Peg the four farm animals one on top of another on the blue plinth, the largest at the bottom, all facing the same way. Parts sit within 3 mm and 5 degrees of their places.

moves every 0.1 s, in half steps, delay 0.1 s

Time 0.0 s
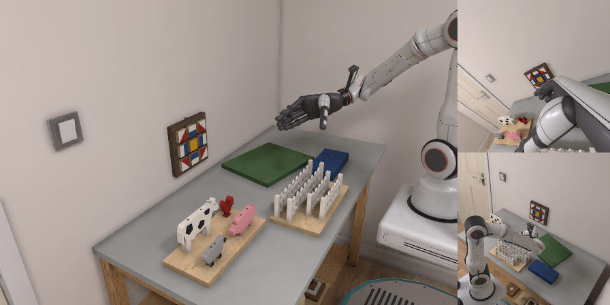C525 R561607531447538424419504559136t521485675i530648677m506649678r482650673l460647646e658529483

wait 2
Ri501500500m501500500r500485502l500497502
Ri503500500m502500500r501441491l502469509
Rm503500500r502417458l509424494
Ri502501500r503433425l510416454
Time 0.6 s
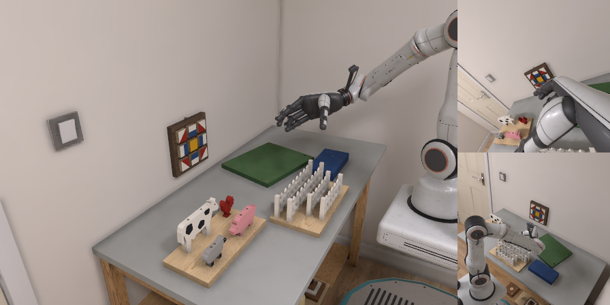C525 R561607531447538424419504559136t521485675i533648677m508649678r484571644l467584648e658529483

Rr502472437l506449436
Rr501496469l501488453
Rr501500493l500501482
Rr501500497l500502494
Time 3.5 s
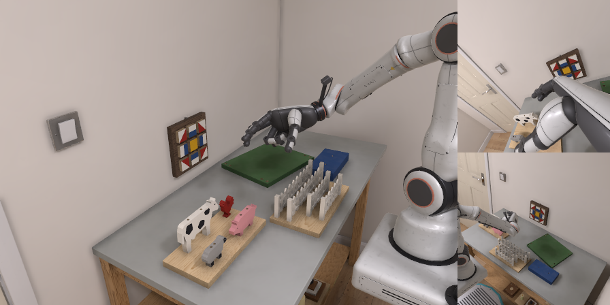C525 R527607488450547428419504559116t522498677i533635678m509635678r486557594l470556585e627529436

R481492485524500482500t500511500i500490500m500488500
R478492484526500482500t500512500i500489500m500488500
R476490482526498483500t500512500i500489500m500488500
R475490481526498483500t500510500i500490500m500488500
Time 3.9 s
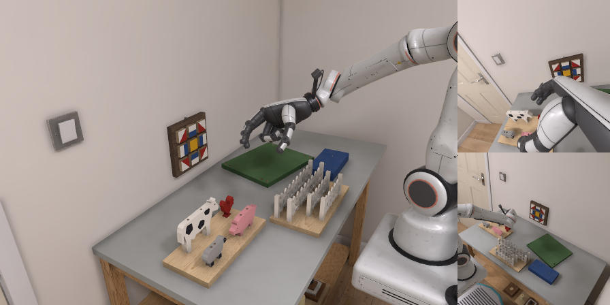C525 R522607485457564436419504559090t522510677i533623678m509621678r486557594l470556585e632529429

R475492481528500483500t500510500i500489500m500488500
R471494480528500483500t500510500i500489500m500488500
R468494478526498483500t500510500i500488500m500488500
R468496477526498483500t500509500i500487500m500495500
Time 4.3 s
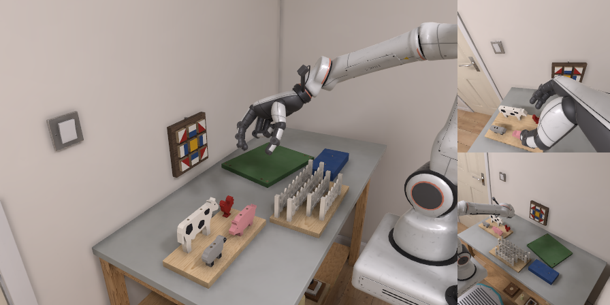C525 R517606482468581451419503558062t522523677i533609678m509605678r486557594l470556585e637530426

R467496475526500483500t500510500i500494500m500495500
R464498473526500483500t500499500m500499500
R462500472526498483500t500508498i500494498m500492498r500500498l500500498
R460504473526498483500t500502500i500497500m500499500r500500499l501500500
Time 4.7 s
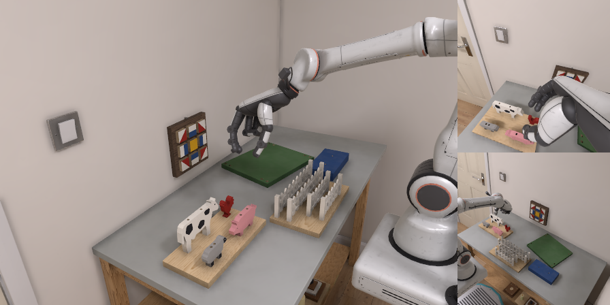C525 R509607477480593468418503558048t521530677i533600678m509599678r486557594l470556585e638529429

R459506471526498483500t500504500i500498500m500499500l501500500
R458508471526498483500t501513498i499494499m500495499r500501497l500500498
R456510472526500483500t500501500i500500499m501500500r500500501l500500501
R455514470526500483500i500503501m500503501l500500501
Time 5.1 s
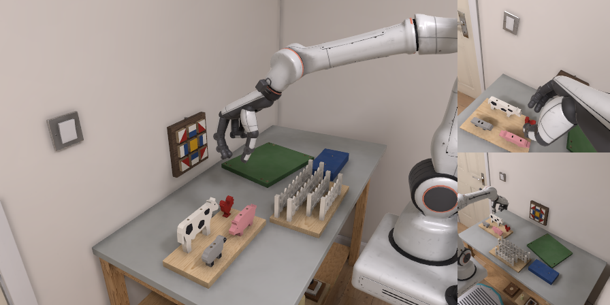C525 R501608471493599487418502557030t522541675i533593677m509593677r486557591l470556583e631529434

R457518469526498483500
R457522469526498483500
R458526471524498484500
R458530471527498485500
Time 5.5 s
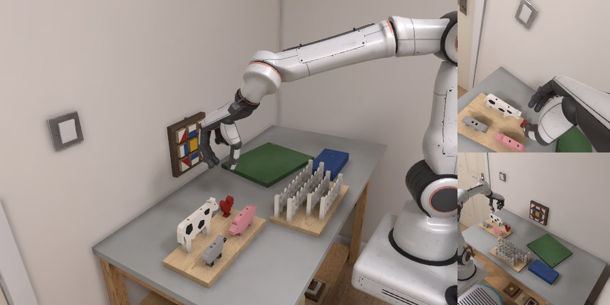C525 R490614465508599509418502557041t521536676i533598679m509598678r486557594l470556585e616529436

R458534471527498485500
R459542471526498483500
R463548474524498484500
R468548478523496487500
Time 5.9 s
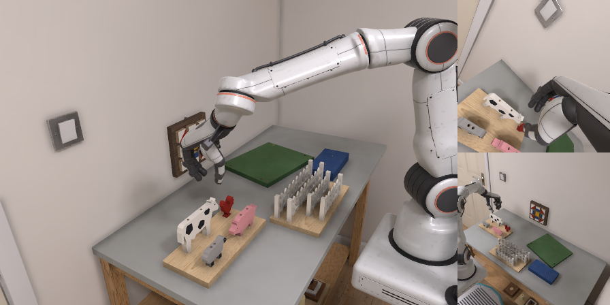C525 R481623459520594529417501556041t521536676i533598679m509598678r486557594l470556585e598534433

R475546481519498488500
R485538486514498491500
R491530492509498495500
R497516499
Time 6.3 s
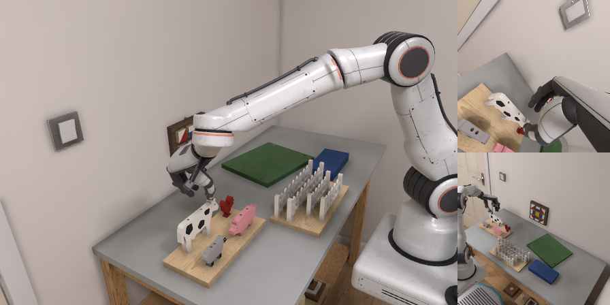C525 R477631457526588540417500555041t521536676i533598679m509598678r486557594l470556585e588538430

R500506500
R503500501500500500500
hold
hold
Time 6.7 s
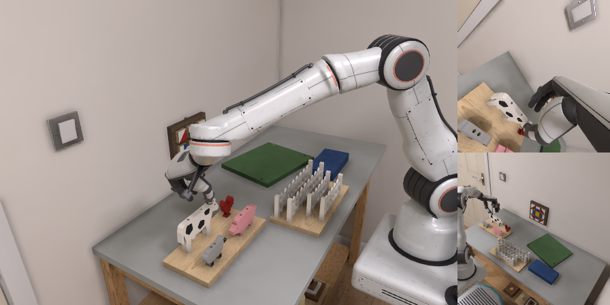C525 R477632457527588540417500555041t521536676i533598679m509598678r486557594l470556585e587539430

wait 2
R504498501
R505496503
R504496501
hold
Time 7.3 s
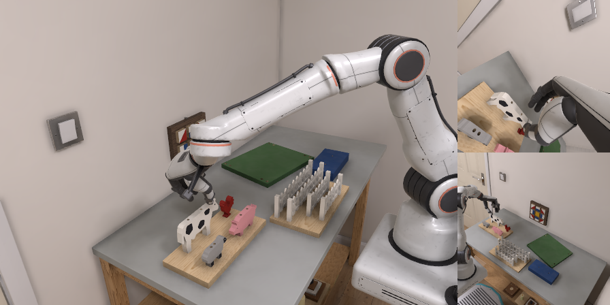C525 R477632457527588540416500555041t521536676i533598679m509598678r486557594l470556585e587539430

hold
R503498501
hold
R499504503
R494512502
R490524503
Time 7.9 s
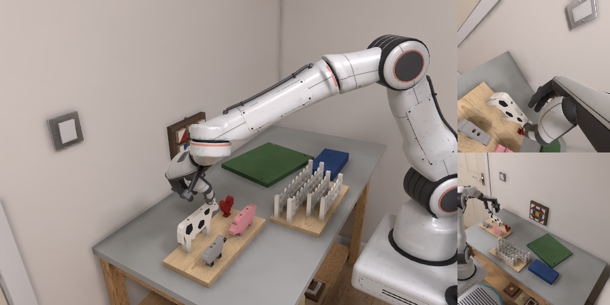C525 R476634457527588540416500555041t521536676i533598679m509598678r486557594l470556585e586539430

R487536504501498502500t500502501i500496500m500497500
R487548504t500503500i500496499m500498499
R490554503t501513497i500492498m500494498r500501497l501500497
R496554501t500504500i500495500m500495500r500501500l501500500
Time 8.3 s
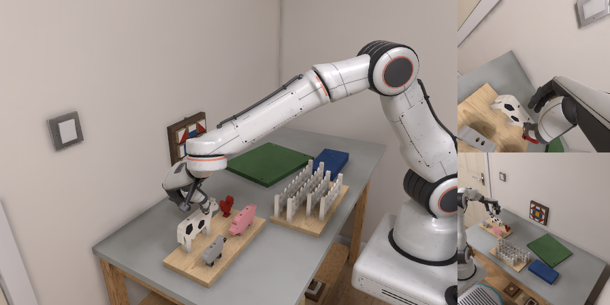C525 R473645458526588540416500554027t522544675i533591677m509593677r486557592l470556583e581542429

R501550502t499502501r500500501l500500501
R501540502i500497501m500497501
R500528500t500501500i500499500m500499500
R502516499t501514496i499492498m500493498r500500497l501500498
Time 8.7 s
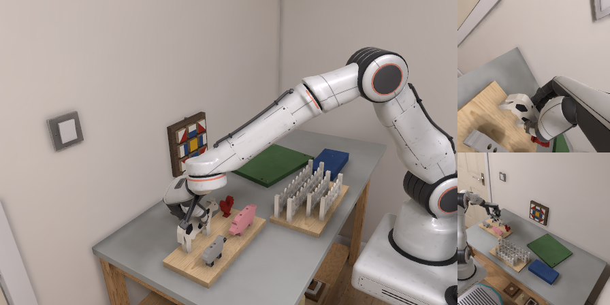C525 R473653458526588540416500554025t521543677i533589678m509590678r486557594l469556585e577545429

R504508499t500502500i500499500m500498500r499500500l501500500
Rt500505499i500497499m500498499r500500499l500500499
Rt501507498i500496499m500498499r500500496l501500496
Rt501508498m500497499l501501496
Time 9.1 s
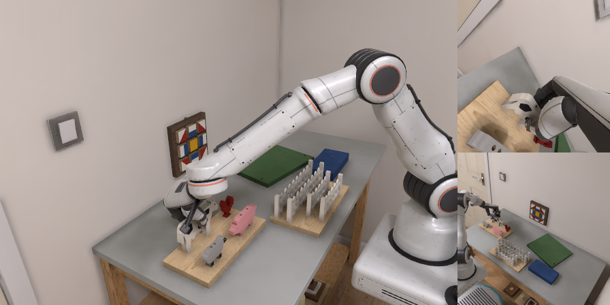C525 R473655458526588540416500554015t521550675i533585677m509586677r486557590l470556581e576545429

Rt502515495i499491497m500493497r500500496l501501496
Rt503527490i498485495m499487495r500501496l501501497
Rt504534486i497482493m499484493r500501496l500501497
Ri497482493r500501496l500501497
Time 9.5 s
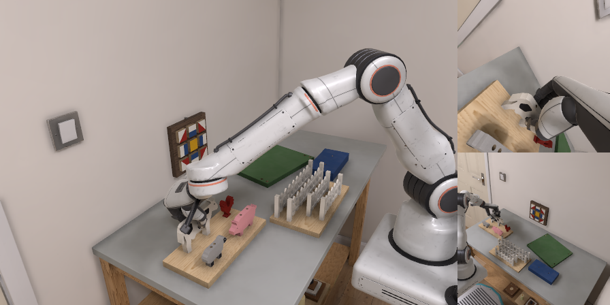C525 R473655458526588540416500554012t521551675i533584677m508584676r486558586l470557578e576545429

R503496501t504535485r500501496l500501497
R503492501i497482493m499484493r500501496l500501497
R502484499t504534486l500501497
R502472499r499502498l500501498
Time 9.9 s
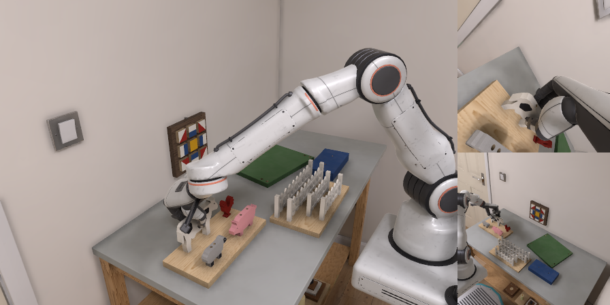C525 R473654458526588540416500554011t521551675i533584677m508585676r486559581l469559574e577545429

R502462499
R503456501
R503460501i497481493r500502499
R503470501
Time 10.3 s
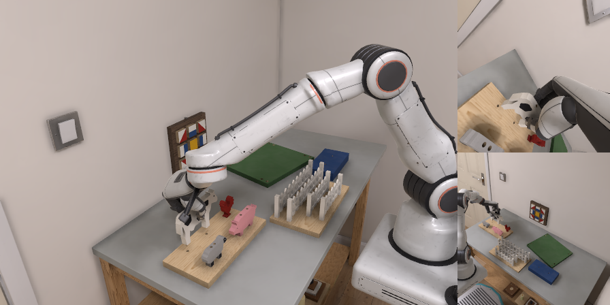C525 R473645458526588540416500554011t521551675i534584677m508585677r486561580l469559573e580543429

R502484499
R502492499
hold
hold
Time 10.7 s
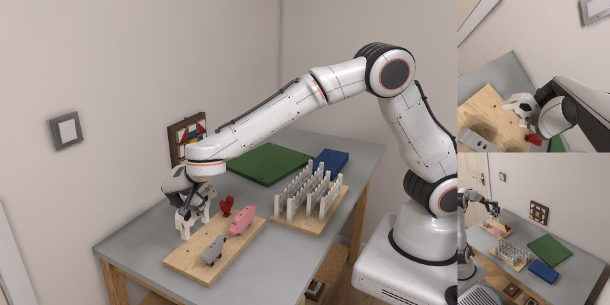C525 R473643458526588540416500554011t521551675i534584677m508585677r486561580l469559572e581542429

hold
R504498511
R504496528
R505494551
R507492571
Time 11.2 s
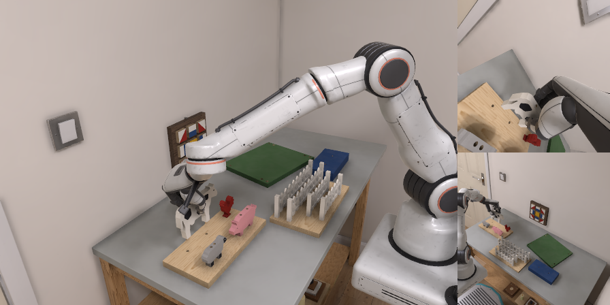C525 R473643462526588540416500554011t521551675i534584677m508585677r486561580l469559572e581542432

R512490586
R516486598
R524486604
R530486602
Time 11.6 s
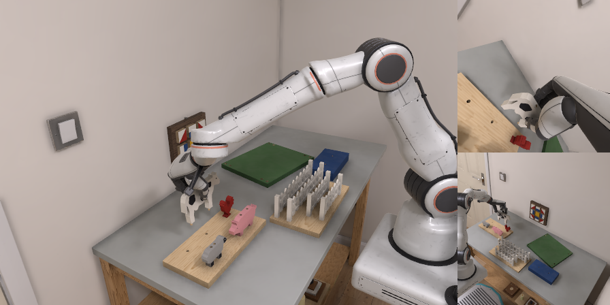C525 R475641482526588540416500554011t521551675i534584677m508585677r486561580l469559572e584540438

R537484599
R542484596
R550484593
R553484590
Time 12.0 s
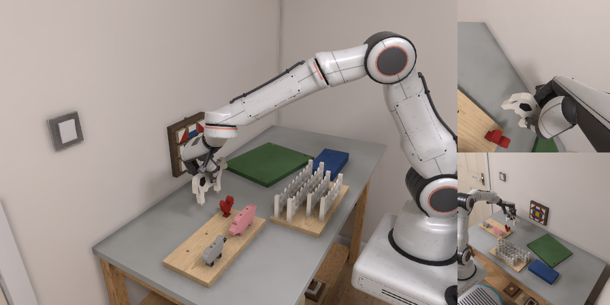C525 R483639503526588540416500554011t521551675i534584677m508585677r486561580l469559572e590537444

R559482588
R562482583
R565482582
R569482579
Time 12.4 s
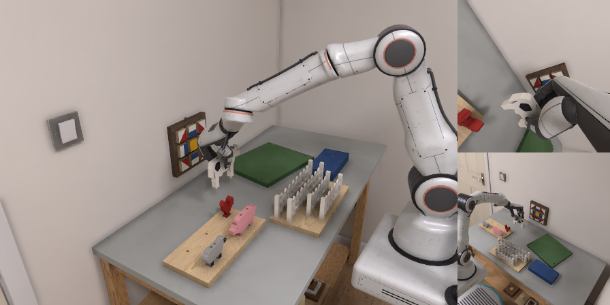C525 R496636523526588540416500554011t521551675i534584677m508585677r486561580l469559572e599535448

R572482576
R574482571
R578484570
R580484569
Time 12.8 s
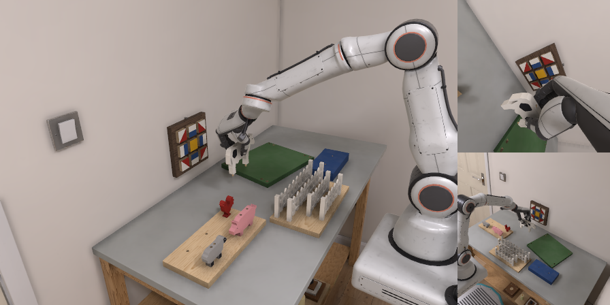C525 R511633539526588540416500554011t521551675i534584677m508585677r486561580l469559572e607532449

R583486566
R584486562503502501500
R587486559
R586488555
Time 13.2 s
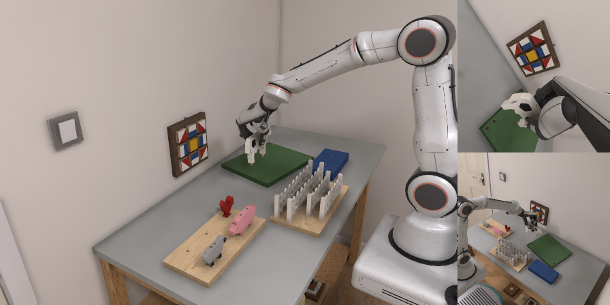C525 R529630554525588540416499555011t521551675i534584677m508585677r486561580l469559572e614531448

R591490556
R591490551
R592492547
R594496546
